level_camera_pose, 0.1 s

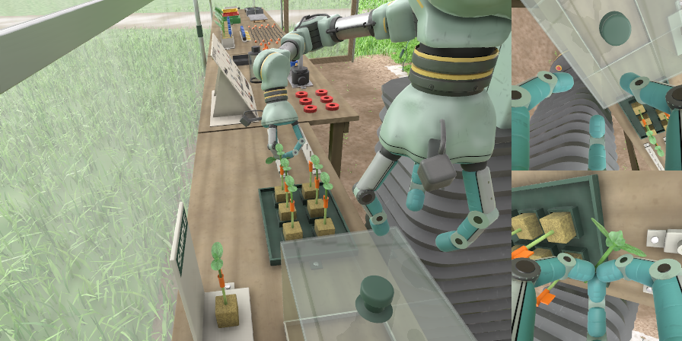R 46 453 759, 9 90 -43, 55 31 77, 2, tips 0 -11 132, 7 4 132, -6 4 132. L 153 250 275, 0 100 0, -100 0 -9, 54, tips 0 35 147, 30 -18 147, -31 -17 147. Base. Camera 539, -4 54 84, 100 7 0
R512613440509590457555531577002t500500500i500500500m500500500 L538562319500600500400500491054t500500500i500500500m500500500 B500500500

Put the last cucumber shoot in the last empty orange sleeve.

R512612440506588453548539579000t500502499i497498498m503498498
